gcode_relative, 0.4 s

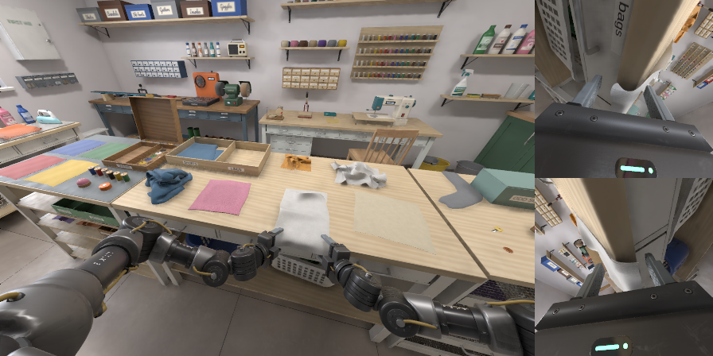R 574 -91 853, 82 38 -43, -47 0 -88, 72. L 575 77 843, 82 -38 -43, 47 0 88, 74. Base. Camera 136 20 1448, 80 19 -57, 23 -97 0

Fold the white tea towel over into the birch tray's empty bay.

T1 G91 G1 X-1.3 Y-0.1 Z7.2 A0.0 B0.0 C0.0 S55.8
T2 G91 G1 X-1.7 Y-0.3 Z13.4 A0.0 B0.0 C0.0 S55.5
